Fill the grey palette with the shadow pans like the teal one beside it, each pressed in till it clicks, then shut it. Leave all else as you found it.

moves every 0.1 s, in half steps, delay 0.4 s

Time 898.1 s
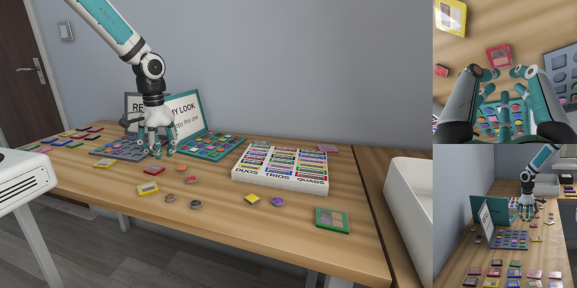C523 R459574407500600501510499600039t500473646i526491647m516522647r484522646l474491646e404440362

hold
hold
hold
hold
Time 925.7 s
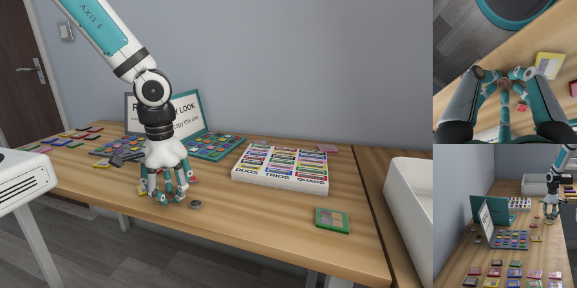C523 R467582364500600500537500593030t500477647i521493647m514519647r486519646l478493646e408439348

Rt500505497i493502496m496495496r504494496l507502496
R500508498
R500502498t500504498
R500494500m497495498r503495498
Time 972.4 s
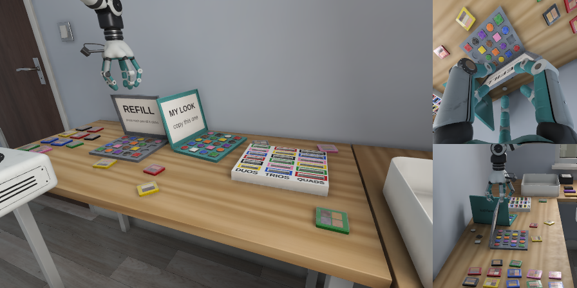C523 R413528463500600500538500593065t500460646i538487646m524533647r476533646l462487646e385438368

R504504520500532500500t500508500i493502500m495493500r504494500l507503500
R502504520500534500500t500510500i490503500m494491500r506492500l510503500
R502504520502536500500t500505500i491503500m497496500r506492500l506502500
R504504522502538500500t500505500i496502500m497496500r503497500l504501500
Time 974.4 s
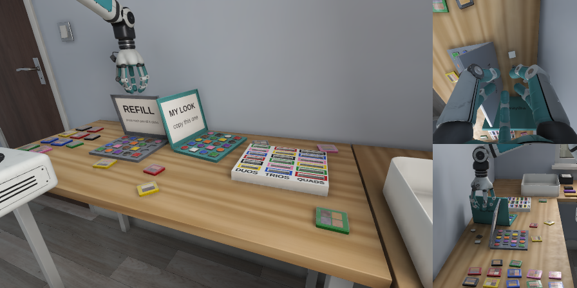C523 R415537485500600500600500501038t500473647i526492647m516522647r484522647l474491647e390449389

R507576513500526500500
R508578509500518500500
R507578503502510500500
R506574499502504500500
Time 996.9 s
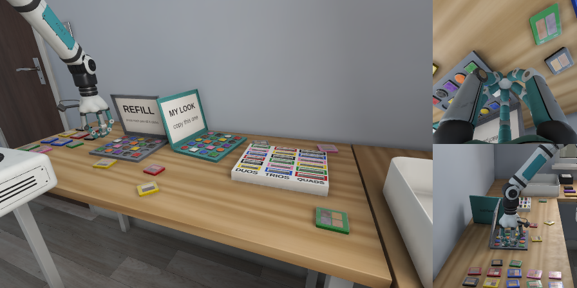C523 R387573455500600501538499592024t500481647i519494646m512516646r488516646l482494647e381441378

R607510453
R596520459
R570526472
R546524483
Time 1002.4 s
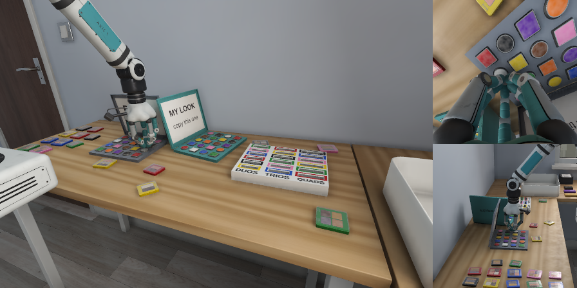C523 R434577442505600502537496593009t500488647i512496647m507510647r493510647l488496647e396443376

R501536496
R501530496t500499501
R501510496m500499500l501499500
R497488496t500498501
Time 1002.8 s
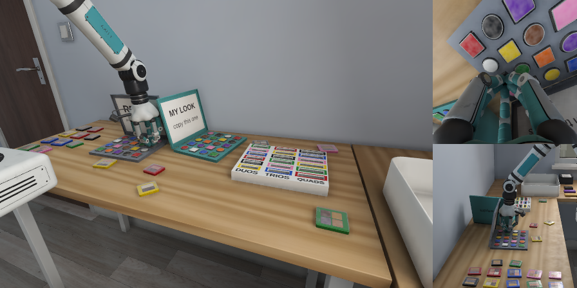C523 R434579445507600504537494593008t500489646i511496646m507510647r493510647l488497647e397444379

R485478497
R465476497
R431480503502500500500t500501500
R405480514502500502500
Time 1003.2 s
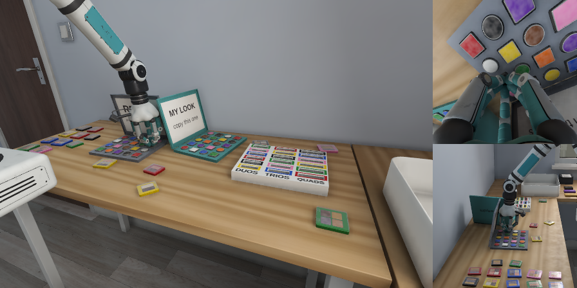C523 R434578445506600503537495593009t500488647i512496647m507510647r493511647l488496647e397444378

R393486525503500504500
R393494535503500506500
R401504544503500506500
R415510547501500506500
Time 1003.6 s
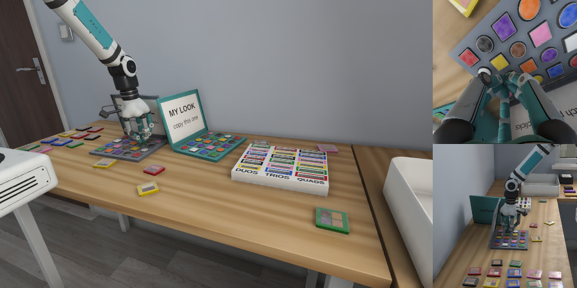C523 R421574446507600504537494593009t500487647i512496647m507510647r493510647l488496647e390441375

R443514544501500506500
R472514534
R491516516
R499518504
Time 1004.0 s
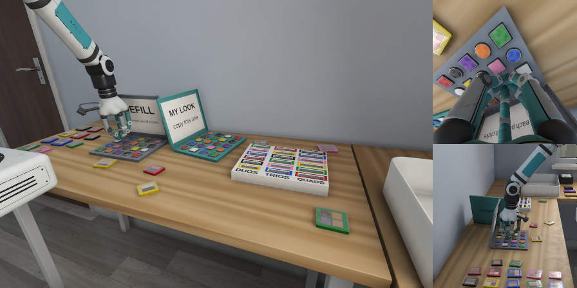C523 R400575455504600505537494593009t500488647i512496647m507510647r493510647l488496647e384442379

R502526498
R502534498
R502534498
R502534498
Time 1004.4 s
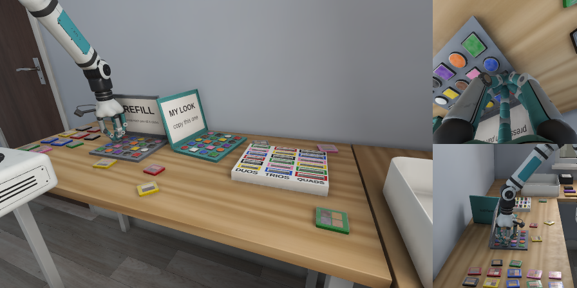C523 R396578460502600505537494593009t500488647i512496647m507510647r493510647l488496647e383445384

hold
Rt500498500
R502530498t500496501i502498500m501500499r499500499l499498500
R502508498t500492501i506496500m503504499r497504499l495497500
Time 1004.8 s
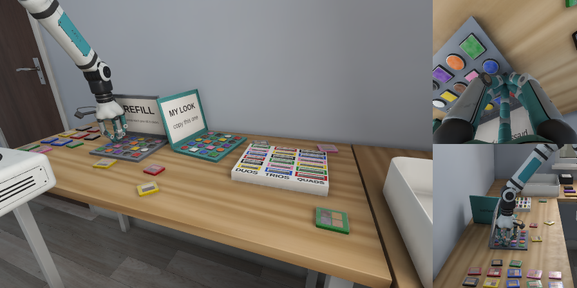C523 R395579460502600506537494593008t500489646i512497646m507510647r493511647l488497646e384445385

R501484496t500487501i510495500m506508499r494508499l490496500
R498466490t500482502i515494501m507510500r493509500l485494501
R495456483t500488500m507510501r493509501l488496501
R499444464500500500500t500492500i510498501m507509501r493509501l490497501
R508428446498500500500t500493500i509498501m507509501r493509501l491498501
R519414441t500491500i510497500m507509500r493509500l490497500
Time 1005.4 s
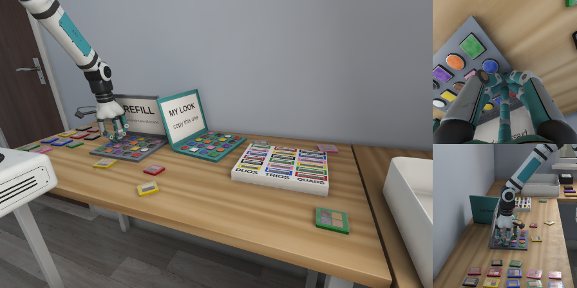C523 R395577460502600505537494593022t500479646i518493646m511515646r489515645l482494646e383444382

R529406450496500503500t500491500i509497500m506508500r494509500l490497500
R540402474494500503500
R549402499m502503500
R555406520496500501500
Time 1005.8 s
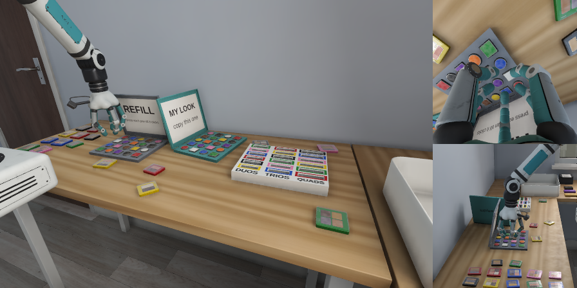C523 R396564452502600505537495593049t500467647i531490647m519526647r481526647l469490647e381437367

R556412536496500501500i501500500
R556426546496500501500
R554442548496500501500
R543466541
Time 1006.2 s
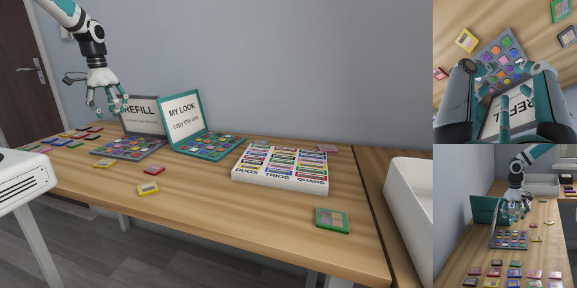C523 R404544448501600503537497593065t500459647i538487647m524532647r476533647l461487647e382435358

R530484527
R514494511
hold
hold
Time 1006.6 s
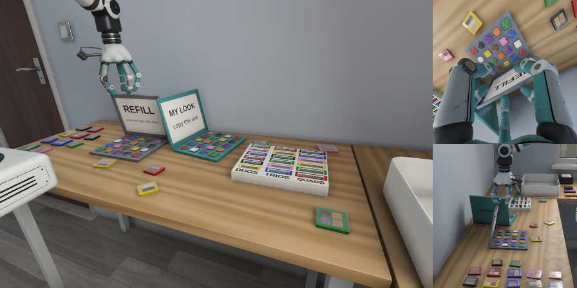C523 R416529458500600500537500593065t500459647i539488647m524533647r476533647l461487647e386437366

R502500498
hold
hold
hold
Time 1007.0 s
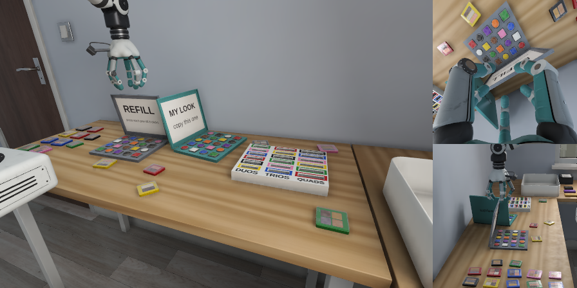C523 R418528460500600500537500593065t500459647i539488647m524533647r476533647l461487647e386438368

R500514500
R502532502
R502546502
R502546498
R491530477
R483514454
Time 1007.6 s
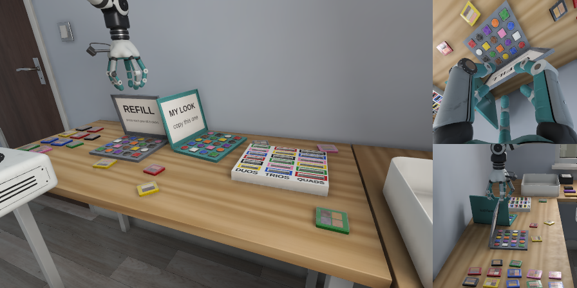C523 R419530461500600500537500593065t500459647i539488647m524533647r476533647l461487647e387438369

R474510432
R467520415
R466534411
R467546415
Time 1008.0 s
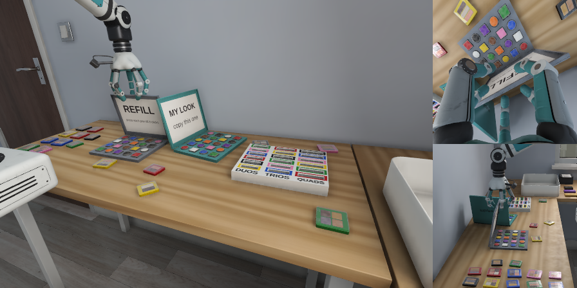C523 R418539458500600500537500593065t500459647i539488647m524533647r476533647l461487647e386438367

R471558422
R472568428
R476578439
R482582449
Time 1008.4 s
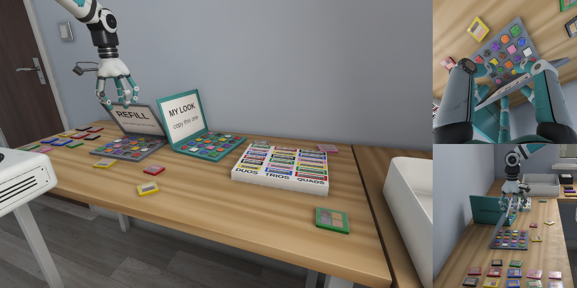C523 R411544441500600500537499593065t500459647i539488647m524533647r476533647l461487647e381434354

R486584460
R490582471
R495570483
R498556490
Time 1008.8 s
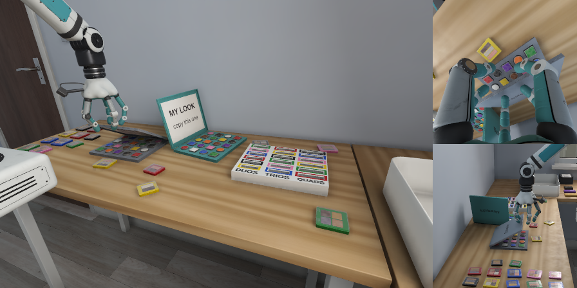C523 R405560427500600500537500593065t500459647i539488647m524533647r476533647l461487647e381434352

R499544496
R499542494
R498534492m500503502
Rr501504504
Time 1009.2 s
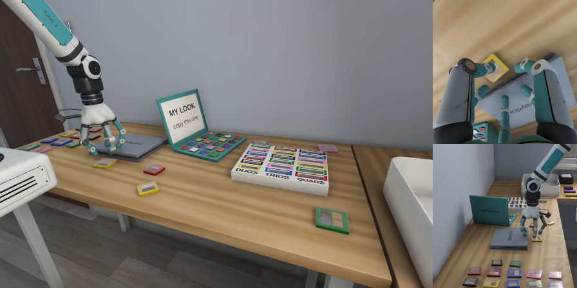C523 R403576422500600500537500593065t500459647i539488647m524533646r476533646l461487647e383435361

Rm500505504r501505504
R498530490m500506505r501506505
R498526490m500507505
R498504490m500508506r501507506
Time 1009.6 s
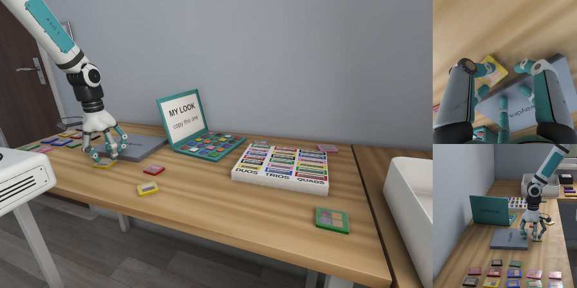C523 R403579423502600504537495593062t500459647i539488647m524530643r475530643l461487647e384436362

R498480492m500508505r501508505
R499458496
R499436494m501500500r500500499
R496418478m500496498r500496498
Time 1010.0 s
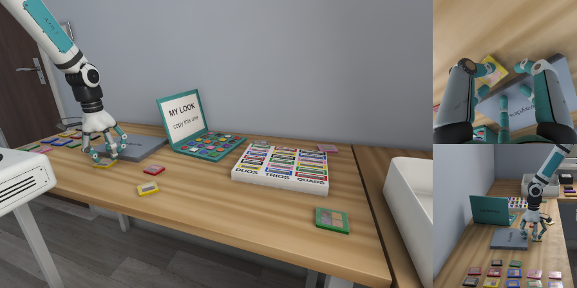C523 R403578422502600504537495593063t500459647i539488647m524531645r476531645l461487647e383435360

R491408465
R487410456
R485420454m500499499
R488442462
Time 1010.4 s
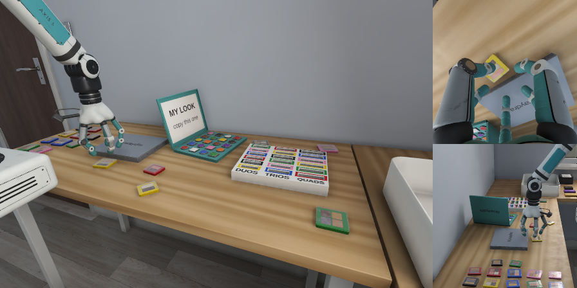C523 R402569421500600501537499593069t500459647i539488647m524536649r477536648l461487647e379433349

R493464475
R500484490
R502496498
hold
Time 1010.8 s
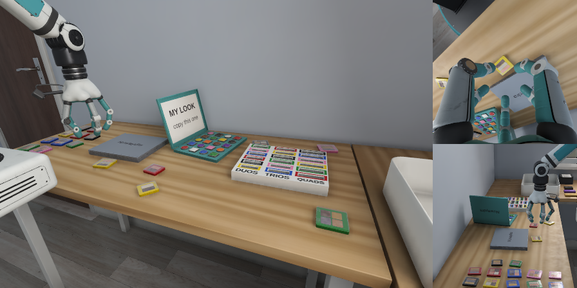C523 R399550412500600501537499593066t500459647i539488647m524533647r476534647l461487647e373434328

hold
hold
hold
R502500500
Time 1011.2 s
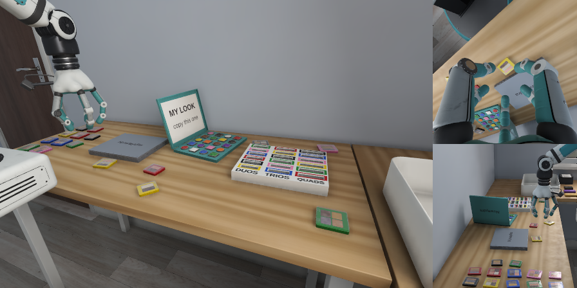C523 R399547410500600500537500593065t500459647i539488647m524533647r476534647l461487647e372434326

hold
R502500500
hold
R502500500
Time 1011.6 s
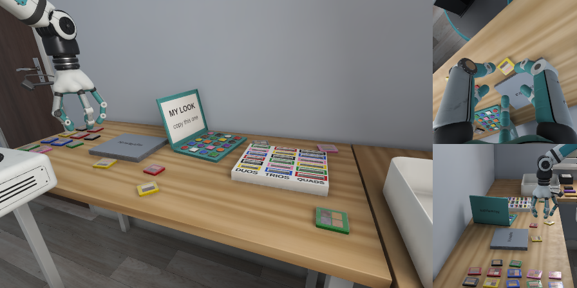C523 R399547410500600500537500593065t500459647i539488647m524533647r476534647l461487647e372434326

hold
hold
hold
hold
